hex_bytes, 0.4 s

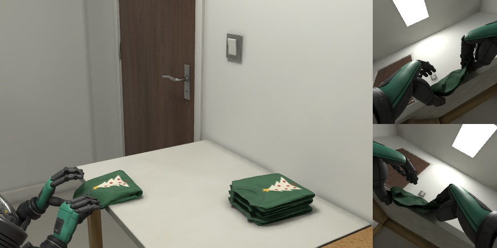R -264 590 1097, 67 -1 74, -9 -99 7, 1, tips 14 35 125, 21 51 126, 2 50 127, -12 47 122, -28 49 109. L -319 589 1189, 98 0 20, -2 99 11, 77, tips 15 -1 124, 21 -93 125, 4 -92 125, -12 -93 122, -27 -93 108. Base. Camera 593, 0 30 95, 100 -1 0

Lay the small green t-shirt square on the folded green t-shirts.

800800800800800800FFF8008008008008008008008008008008008008008008008077957B980080080033C800800800800800800800800800800800800800800800800800800
